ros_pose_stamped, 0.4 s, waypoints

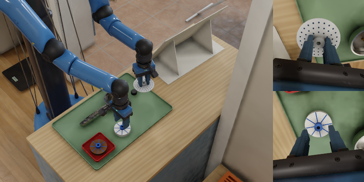R 591 -49 67, 0 0 -100, -100 0 0, 46. L 504 170 90, 0 0 -100, -38 -92 0, 26. Base. Camera 1335 -650 1379, -48 44 -76, 69 73 -1
right_pose: {position: {x: 0.5910, y: -0.0490, z: 0.0669}, orientation: {x: 0.707, y: -0.707, z: 0.000, w: 0.000}}
right_gripper: {position: 0.0458}
left_pose: {position: {x: 0.5045, y: 0.1702, z: 0.0899}, orientation: {x: 0.981, y: -0.194, z: 0.000, w: 0.001}}
left_gripper: {position: 0.0264}
base: {forward: 0.0000, left: 0.0000, turn_left: 0.000}

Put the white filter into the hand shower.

right_pose: {position: {x: 0.5908, y: -0.0494, z: 0.0348}, orientation: {x: 0.707, y: -0.707, z: 0.001, w: 0.000}}
right_gripper: {position: 0.0358}
left_pose: {position: {x: 0.5044, y: 0.1706, z: 0.0899}, orientation: {x: 0.981, y: -0.194, z: 0.000, w: 0.001}}
left_gripper: {position: 0.0000}
base: {forward: 0.0001, left: 0.0001, turn_left: 0.000}
